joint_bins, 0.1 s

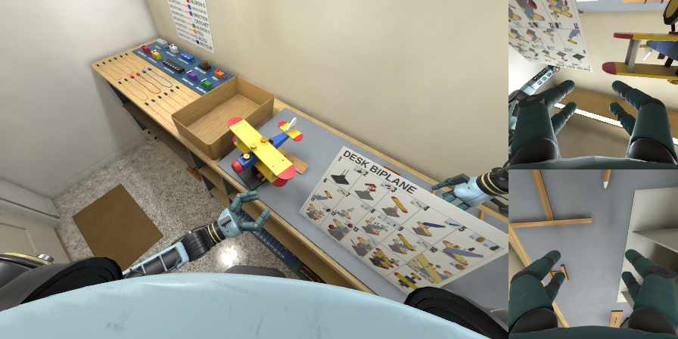R joints 93 85 -120 74 -74 61 23, 395 -585 136, 9 11 -99, -77 64 0, 88, tips 18 -53 131, 19 52 131, -19 52 131, -19 -52 131. L joints -19 37 -42 108 -1 31 -76, 322 -3 175, 56 -81 17, 82 57 -1, 50, tips 18 33 131, 19 -33 131, -19 -33 131, -19 33 131. Torso joints 856. Base. Head 5 57. Camera 114 -6 693, 54 5 -84, 8 -100 -1

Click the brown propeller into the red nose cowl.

126 127 127 124 133 127 122 202 128 128 128 128 128 128 128 128 128 128 128 128 128 126 127 129 127 125 126 115 128 128 128 128 128 128 128 128 128 128 128 128 128 122 118 122 128 128
